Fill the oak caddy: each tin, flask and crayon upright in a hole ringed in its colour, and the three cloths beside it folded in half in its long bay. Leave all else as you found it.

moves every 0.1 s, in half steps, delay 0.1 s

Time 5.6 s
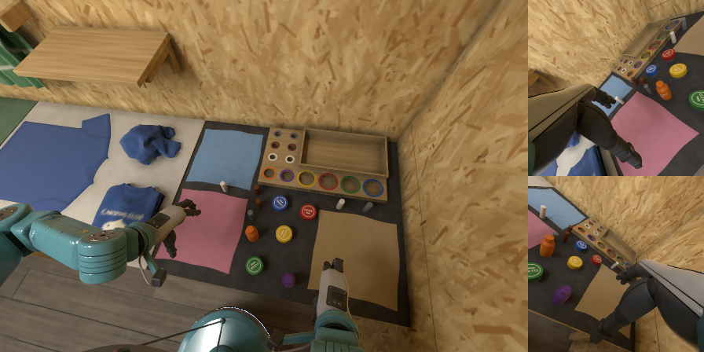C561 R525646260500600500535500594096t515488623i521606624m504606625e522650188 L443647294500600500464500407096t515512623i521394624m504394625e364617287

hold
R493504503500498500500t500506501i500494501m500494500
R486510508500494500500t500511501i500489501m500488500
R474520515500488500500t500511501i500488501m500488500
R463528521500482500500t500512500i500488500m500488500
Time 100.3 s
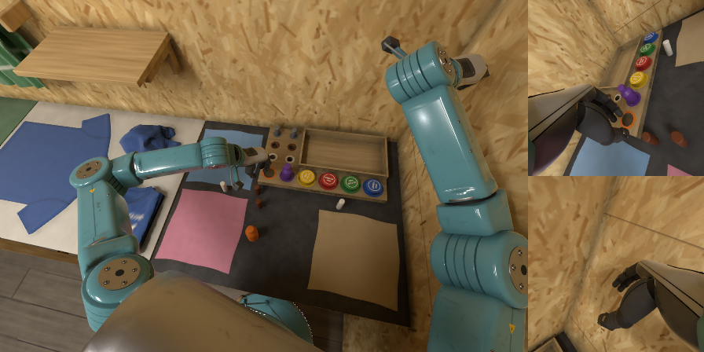C561 R590595355525587542593466516057t515510624i521583626m504583626e573593267 L486670346500600501422501438023t515472625i522434626m504434625e395622317

L491530469497504501500
L495534485
L499528494
L500518500
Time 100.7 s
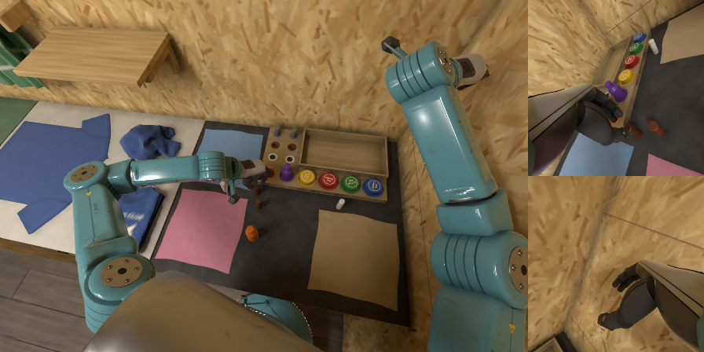C561 R590595355525587542593466516057t515510624i521583626m504583626e573593267 L485676341500600500421500439023t515472625i522434626m504434625e393623315

L500508500
hold
hold
hold
L502504501t500504499i499496499m500496500
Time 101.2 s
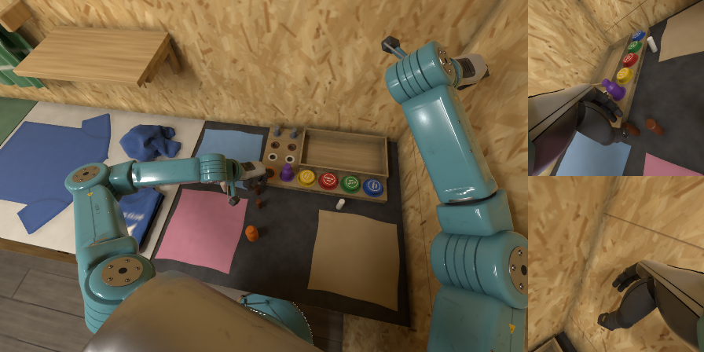C561 R590595355525587542593466516057t515510624i521583626m504583626e573593267 L485677341500600500420500439023t515472625i522434626m504434625e394624315

L501508503
L500516500t500504500i500497500
L500522500502502501500
L499524502m500499500
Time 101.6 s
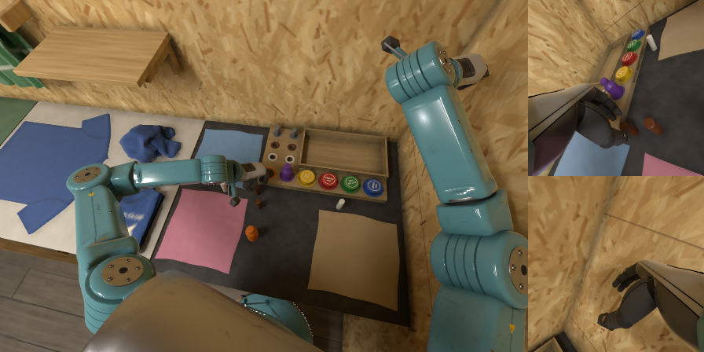C561 R590595355525587542593466516057t515510624i521583626m504583626e573593267 L485680342500600500420500440032t515477624i521430625m504430625e394625315

L499520502
L500516500
L500510500
hold
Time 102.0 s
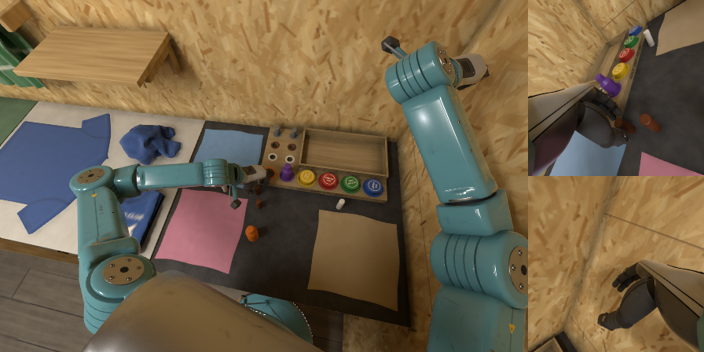C561 R590595355525587542593466516057t515510624i521583626m504583626e573593267 L485683342500600500420500440032t515477625i521430626m504429625e394626315

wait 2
Lt500494500i500505500m500505500
hold
Lt500494500i500506500m500505500
Lt500495500i500506500m500505500
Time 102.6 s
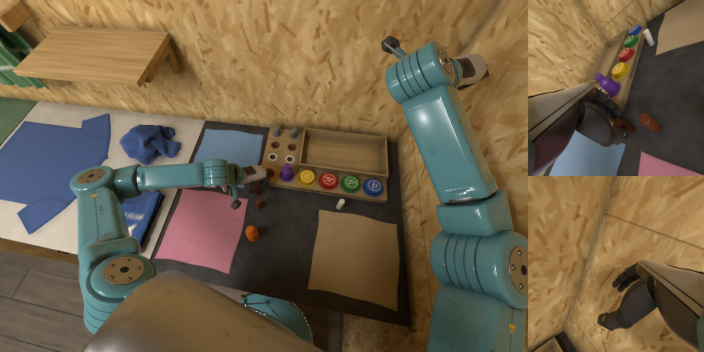C561 R590595355525587542593466516057t515510624i521583626m504583626e573593267 L485683342500600500420500440023t515472625i521434626m504434625e394626315

Lt500495500i500506500m500505500
Lt500495500i500506500m500505500
Lt500495500i500506500m500505500
Lt500500499i500501499m500505500
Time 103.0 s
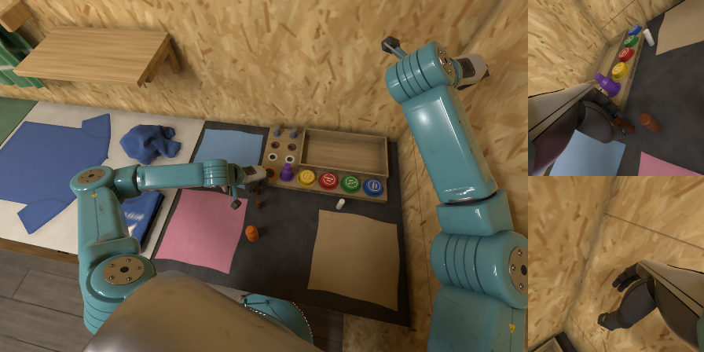C561 R590595355525587542593466516057t515510624i521583626m504583626e573593267 L485683342500600500420500440014t515468625i521440626m504439625e394626315

Lt500500499m500505500
Lt501494499i499505499m500500499
Lt501489498i499507499m500500499
Lt501488497i499508498
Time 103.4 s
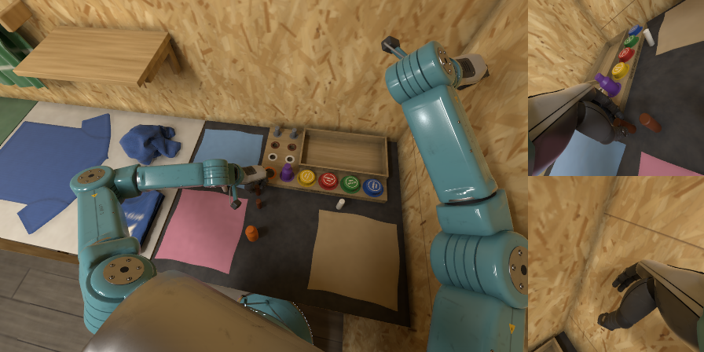C561 R590595355525587542593466516057t515510624i521583626m504583626e573593267 L485683342500600500420500440012t515468625i521441626m504442625e394626315

Lm500502499
Lm500503499
hold
hold
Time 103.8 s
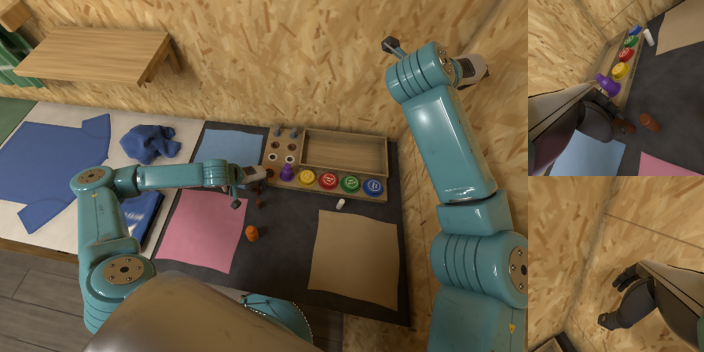C561 R590595355525587542593466516057t515510624i521583626m504583626e573593267 L485683342500600500420500440011t515467625i521441626m504442625e394626315

L500488500i500508498
L500474500t501489497
L500456500i499509497
L501444503i499509497
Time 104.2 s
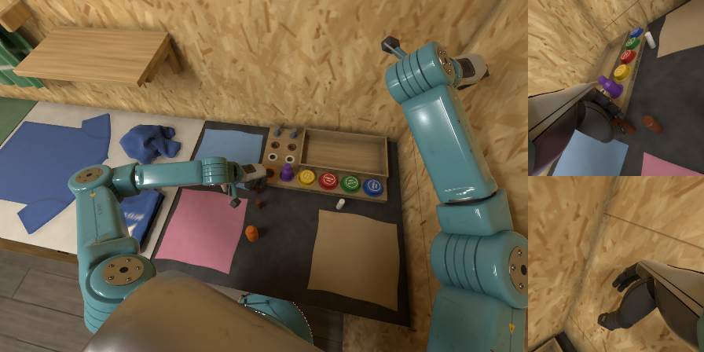C561 R590595355525587542593466516057t515510624i521583626m504583626e573593267 L485678342500600500420500440010t515467625i522442626m504442625e394624315

L505434515500498500500
L512434529
L524454555500496500500t502488497m500503498e532492525
L534480578500494500500e547502530
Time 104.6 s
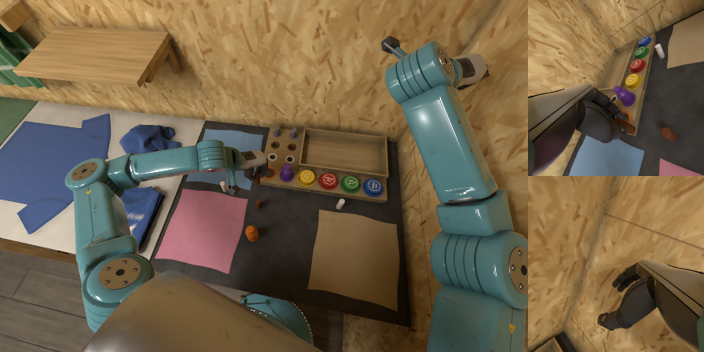C561 R590595355525587542593466515057t515510624i521583626m504583626e573593267 L488666348500600500421500439010t514467625i522442626m504442625e397621319

L539494588498494499500i499509497
L539498588500494500500
L543498586503494499500t502487496
L549498583503494499500
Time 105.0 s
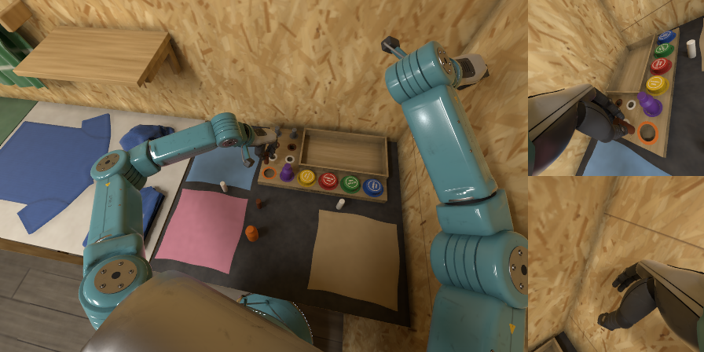C561 R590595355525587542593466515057t515510624i521583626m504583626e572593267 L496665367500600500424500435010t514467625i521442626m504442625e410624325

L561498576503492499500
L569498567506492499500
L570502554507494500500
L565506543507494500500
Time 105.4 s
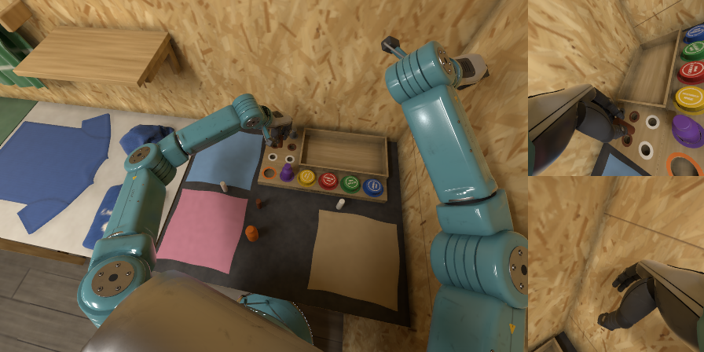C561 R590595355525587542593466515057t515510624i521583626m504583626e572593267 L508664380500600501427501432010t514467625i521442626m504442625e424625329

L548522533
L529538521504498500500
L512544510e515512498
L504540505
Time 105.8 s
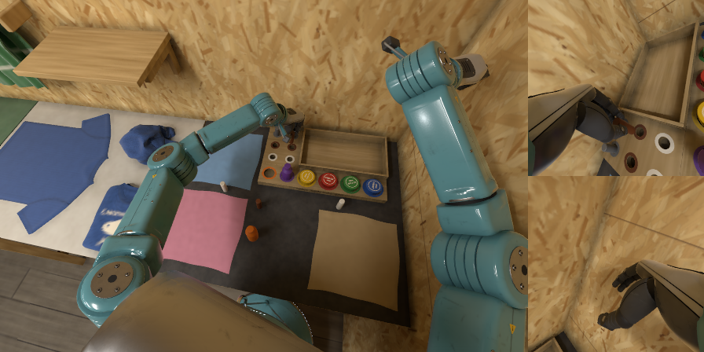C561 R590595355525587542593466515057t515510624i521583626m504583626e573593267 L517671386499600504428502431010t514467625i521442626m504442625e438626330

L499528502
L500520500
hold
hold
